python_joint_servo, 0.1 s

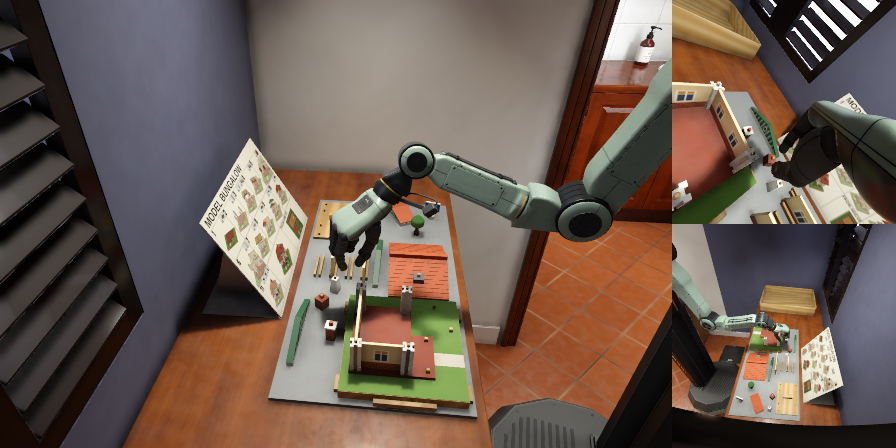R joints -6 14 96 21 -73 -38, 654 144 152, 12 -1 -99, 73 68 8, 7, tips 19 37 149, 21 75 150, 8 52 89, -13 48 80. Torso joints 811. Base. Camera 419 915 809, 27 -78 -57, -95 -32 -1
arm.servo_j([-0.103, 0.251, 1.668, 0.367, -1.278, -0.660])
arm.gripper.move(0.007)
arm.move_thumb(0.019, 0.037, 0.149)
arm.move_index(0.021, 0.075, 0.150)
arm.move_middle(0.008, 0.052, 0.089)
arm.move_ring(-0.013, 0.048, 0.080)
torso.move(0.811)
base.move(0.000, 0.000, 0.000)

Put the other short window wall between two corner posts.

arm.servo_j([-0.082, 0.257, 1.635, 0.262, -1.200, -0.554])
arm.move_thumb(0.019, 0.038, 0.148)
arm.move_middle(0.008, 0.053, 0.089)
